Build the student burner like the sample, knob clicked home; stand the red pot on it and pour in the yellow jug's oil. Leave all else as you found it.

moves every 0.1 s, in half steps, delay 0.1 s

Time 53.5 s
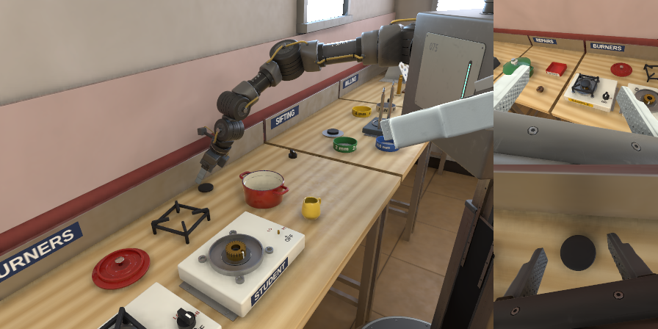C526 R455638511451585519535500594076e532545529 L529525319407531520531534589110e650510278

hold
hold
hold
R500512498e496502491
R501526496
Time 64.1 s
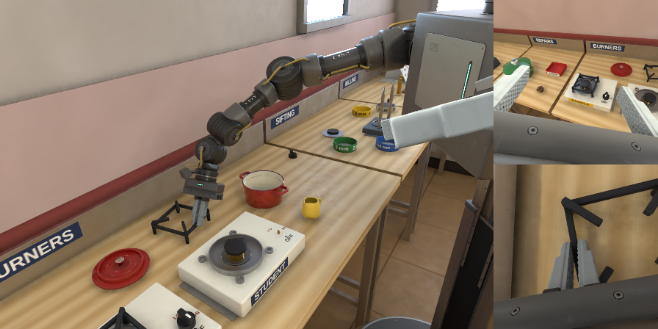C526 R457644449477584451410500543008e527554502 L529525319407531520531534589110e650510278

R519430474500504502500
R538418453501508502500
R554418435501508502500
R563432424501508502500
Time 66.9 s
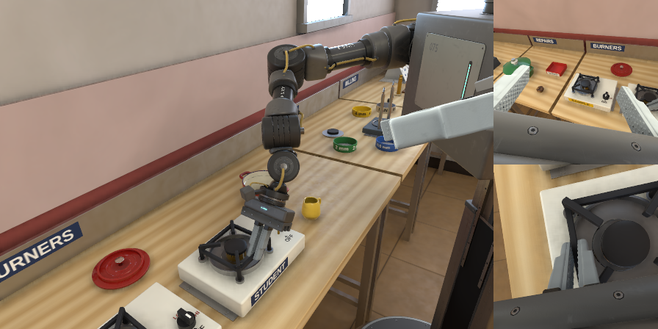C526 R498632399465584459420496560008e525543482 L529525319407531520531534589110e650510278

R501498502
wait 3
R500500500500500500512
hold
hold
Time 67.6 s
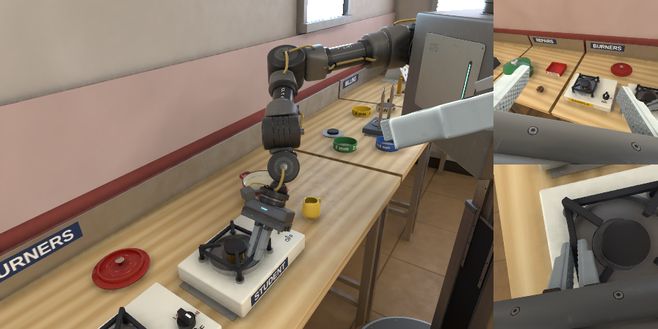C526 R498632399465584459420496560008e525543482 L529525319407531520531534589110e650510278

hold
hold
hold
R502480500
R503458507500502500500
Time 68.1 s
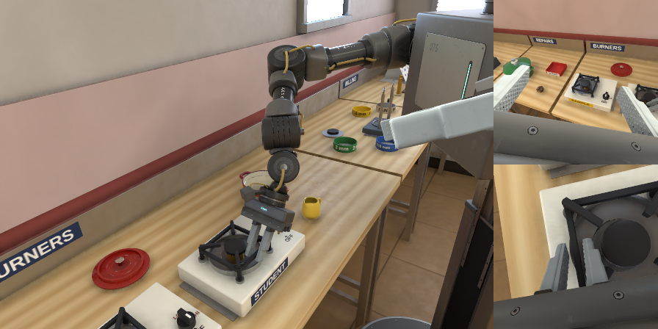C526 R498632399465584459420496560020e525543482 L529525319407531520531534589110e650510278

R507444530500506498500
R513444559502510499500
R519458587505520497500
R521476602506532493500
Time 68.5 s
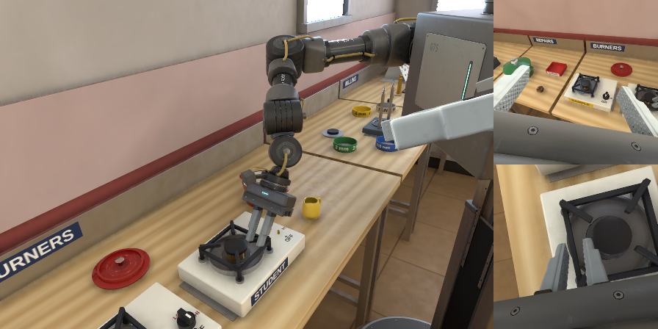C526 R499622404464585461423496563020e524536488 L529525318407531520531534589110e650510278

R525490604506538491500e500472545
R523496602506540491500e501476539
R523498602506540491500e503478540
R525502604506540491503e504484542
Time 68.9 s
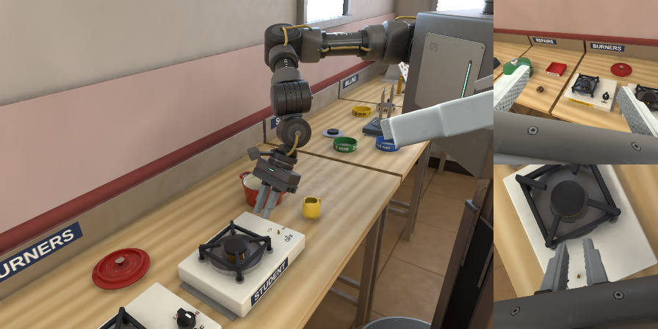C526 R503618425460588473439497579020e524530498 L529525319407531520531534589110e650510278

R525502604504540491500e503482538
R524502606505542489504e506482543
R527502605505542489500
R527504603503540488500
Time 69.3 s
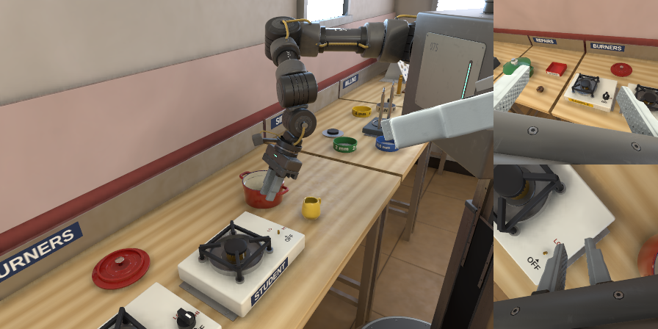C526 R508618445460591487463497593024e525526507 L529525319407531520531534589110e650510278

R528504601502540490500
R527504603503540488503
R527504603501540488500
R528506601500540490500e523490569
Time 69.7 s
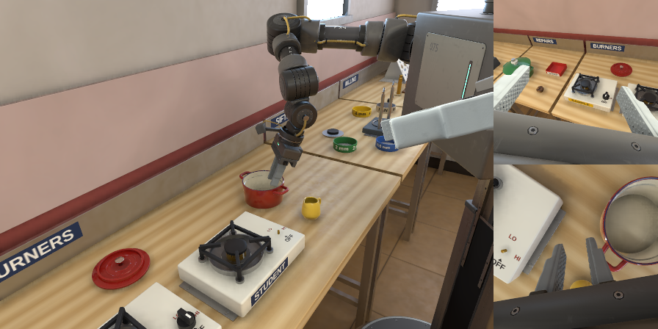C526 R513619466465594499490498599027e528525519 L529525319407531520531534589110e650510278

R530506601500540490500
R528506599498540489503
R528506599498540489500
R528508601498540491500
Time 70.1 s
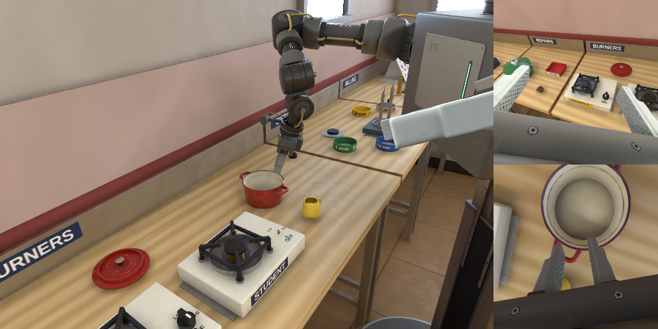C526 R519620486473596507518498598030e533524533 L529525319407531520531534589110e650510278

R528508599496538491500
R528508599496538491500e559500588
R528508599496540491500e561500580
R529508597494540490503e568502578
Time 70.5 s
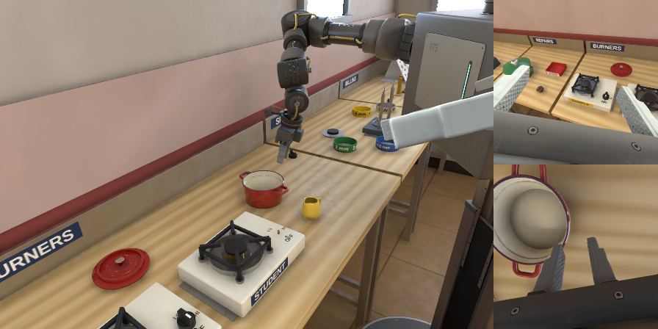C526 R524622506481598510543499590030e543525551 L529525319407531520531534589110e650510278

R529510595494540492500
R527512597494540492500
R527512597494540492500
R527512597493538494500
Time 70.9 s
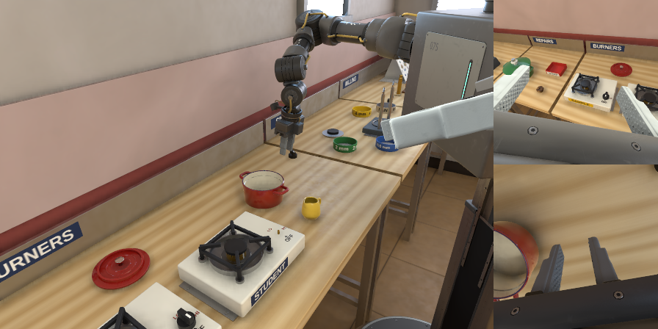C526 R530624525490599510567499574033e558526567 L529525319407531520531534589110e650510278

R529514595493538494500
R527516595491540494500
R525518594491540496500
R525520594491538496500
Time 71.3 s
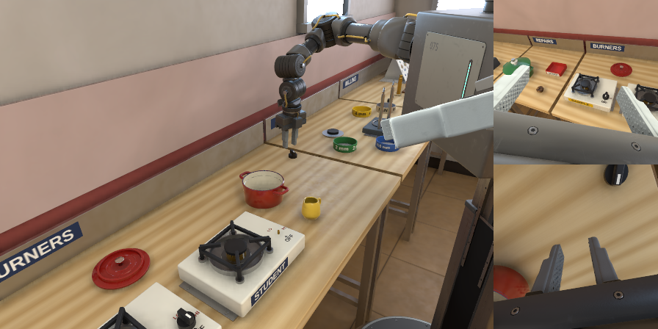C526 R535627545497600506584499554033e575529578 L529525319407531520531534589110e650510278

R527528595492536498500
R526534590494532499500
R519540566496520499500
R509540539
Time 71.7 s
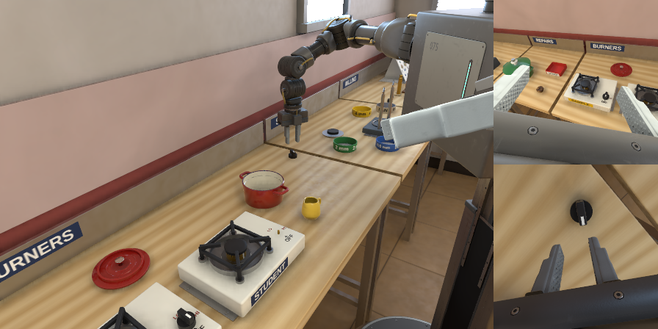C526 R540632563500600500595500531033e589533584 L529525319407531520531534589110e650510278

R503526515
hold
hold
hold
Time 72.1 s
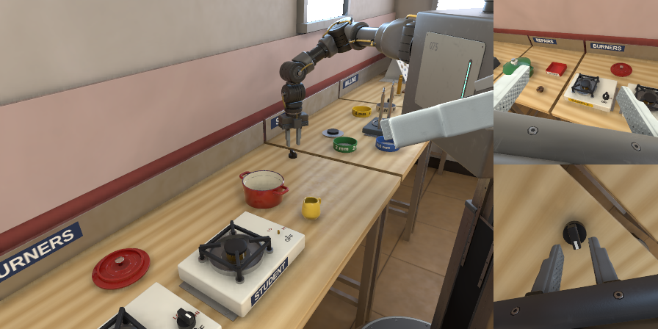C526 R541638569500600500596500528033e590535585 L529525319407531520531534589110e650510278

hold
R498514501500498500500
R496528501
R498538501500498500500
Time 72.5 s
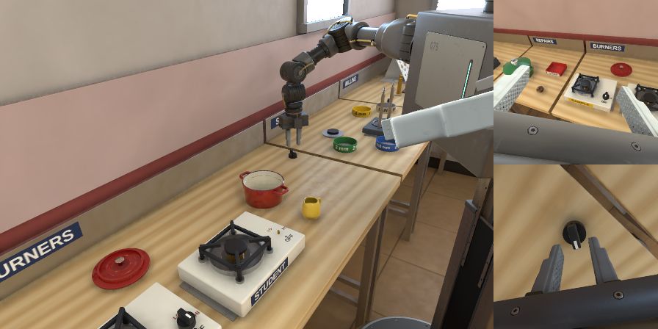C526 R542638569500600500596500528033e590535584 L529525319407531520531534589110e650510278

R500538500500498500500
R500532500
R500522500
R500512500
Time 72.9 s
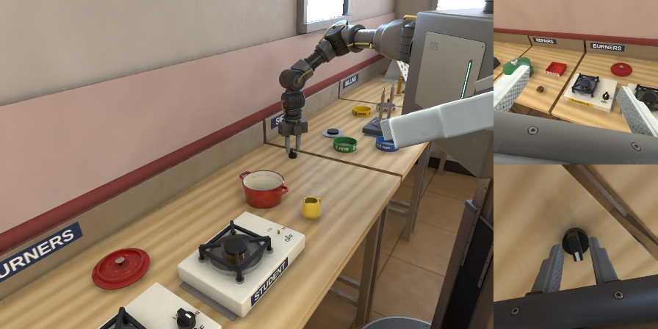C526 R541645569500600500596500529033e587538583 L529525319407531520531534589110e650510278

hold
hold
R500498500500500500467
hold
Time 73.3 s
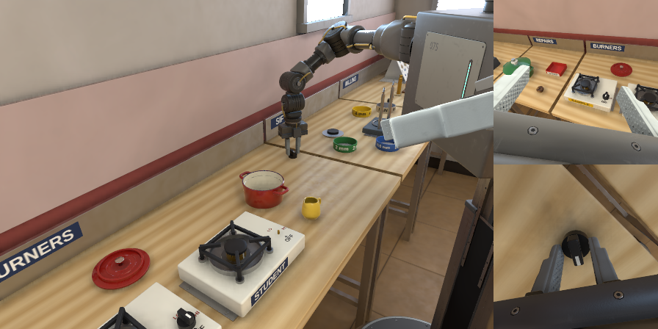C526 R541647569500600500596500529033e586539583 L529525319407531520531534589110e650510278

hold
hold
hold
hold
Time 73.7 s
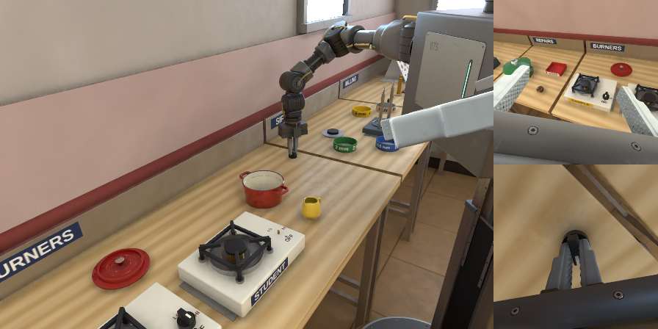C526 R541647569500600500596500529011e586539583 L529525319407531520531534589110e650510278

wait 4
R500480498
R498458489500498500500
R492436463500494500500
R487430433500490500500
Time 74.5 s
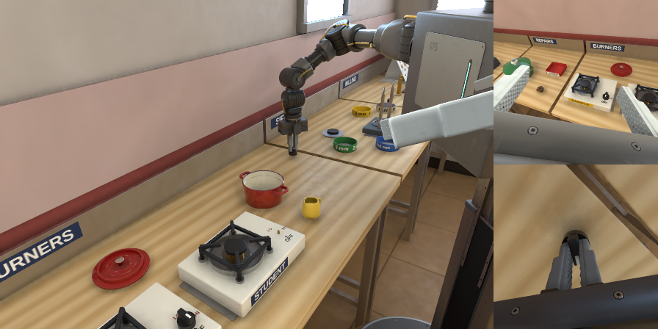C526 R541642567500600500595500530011e588537584 L529525319407531520531534589110e650510278

R481436407500488500500
R478450394500486498500e443476478
R477462388500486498500e427480469
R478468386500486500500e419482458
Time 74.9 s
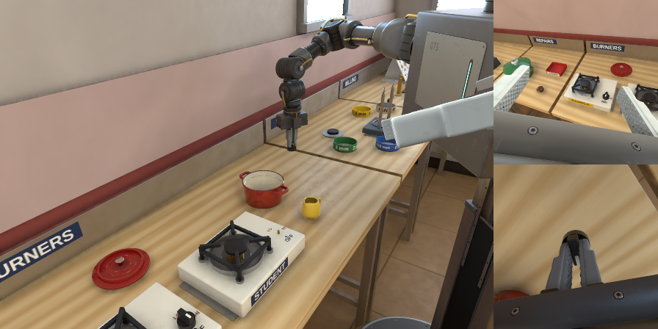C526 R537630549500600500592500538011e582533582 L529525319407531520531534589110e650510278

R479474386498484500500e417484452
R478478384498484500500
R478482384498484500500
R476484381500486500500
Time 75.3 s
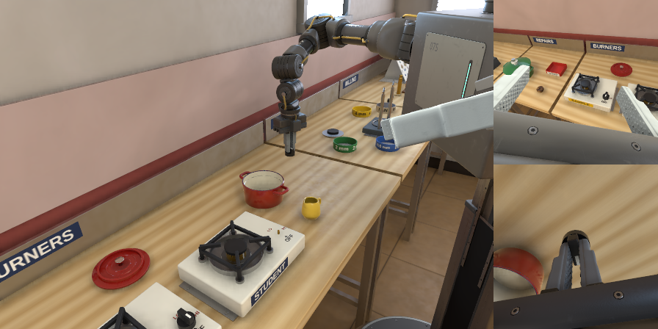C526 R533624525500600500588500548011e565529572 L529525319407531520531534589110e650510278

R476488381500486500500
R476490381498484500500e416490412
R478490384498484500500
R478492384500486500500
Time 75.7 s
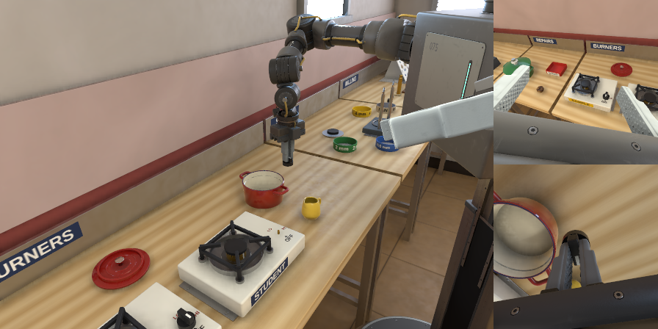C526 R528622502500600500582500557011e547528556 L529525319407531520531534589110e650510278

R478494382500486500500
R476496381500484500500
R476498381498484500500e449498392
R476500381498484500500e457498387
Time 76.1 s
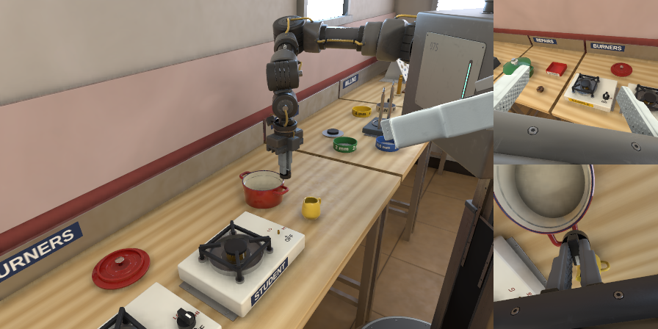C526 R524621478501600500576499565011e534528535 L529525319407531520531534589110e650510278

R476502381500486500500e463502388
R478504382500486500500e470504384
R478508382500484502500
R476510383500484502500
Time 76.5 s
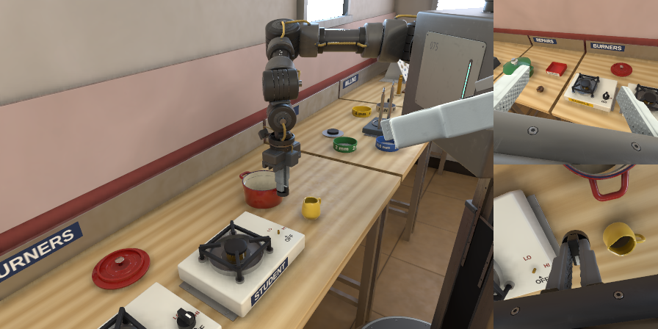C526 R519622454501600500569499573011e526528512 L529525319407531520531534589110e650510278

R478518384500486500500
R478522392498488500500
R485530423
R492534457
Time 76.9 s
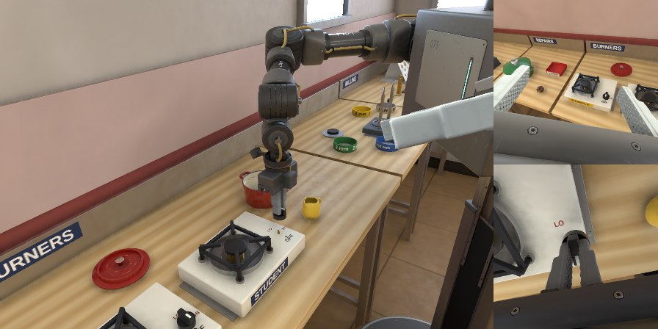C526 R515625431502600500561499579011e524531488 L529525318407531520531534589110e650510277

R495522485500500502500
R499510498
hold
hold
